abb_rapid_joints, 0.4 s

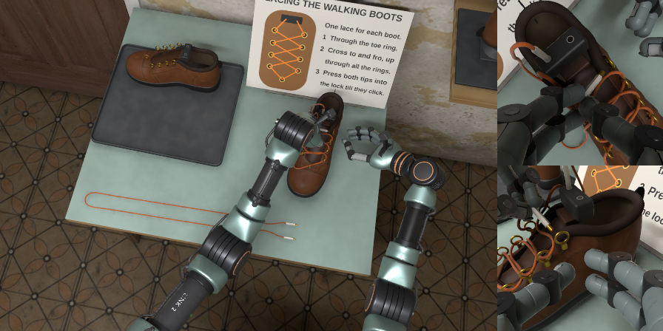R joints 66 2 39 58 -78 28, 777 -71 884, 37 81 -45, 90 -44 -6, 8, tips 0 -13 145, 12 12 147, -12 12 146. L joints 71 -18 51 -4 -91 59, 761 25 910, 50 -18 -85, -65 -72 -23, 0, tips 0 8 146, 12 -4 148, -12 -3 148. Torso joints 490. Base. Camera 150 20 2144, 35 11 -93, 31 -95 1
T_ROB_R: MoveAbsJ [66.3,2.2,39.2,58.3,-77.9,28.2], vmax, fine, tool0;
T_ROB_R: g_MoveTo 7.5;
T_ROB_R: Set_thumb [0.0,-12.9,145.2];
T_ROB_R: Set_index [11.5,11.8,146.6];
T_ROB_R: Set_middle [-11.5,11.7,146.4];
T_ROB_L: MoveAbsJ [70.7,-18.3,51.3,-3.6,-90.7,59.0], vmax, fine, tool0;
T_ROB_L: g_MoveTo 0.0;
T_ROB_L: Set_thumb [0.0,7.5,146.5];
T_ROB_L: Set_index [11.5,-4.4,147.6];
T_ROB_L: Set_middle [-11.5,-2.7,147.6];
Set_torso [489.7];
Set_base [0.0,0.0,0.0];

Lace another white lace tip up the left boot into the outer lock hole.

T_ROB_R: MoveAbsJ [66.3,2.2,39.3,58.3,-77.9,28.3], vmax, fine, tool0;
T_ROB_R: g_MoveTo 7.9;
T_ROB_R: Set_thumb [0.0,-12.8,145.2];
T_ROB_R: Set_index [11.5,11.7,146.7];
T_ROB_R: Set_middle [-11.5,11.8,146.5];
T_ROB_L: MoveAbsJ [70.7,-18.3,50.8,-3.5,-90.3,59.0], vmax, fine, tool0;
T_ROB_L: g_MoveTo 0.5;
T_ROB_L: Set_thumb [0.0,-1.2,142.6];
T_ROB_L: Set_index [11.5,2.7,144.5];
T_ROB_L: Set_middle [-11.5,4.1,144.7];
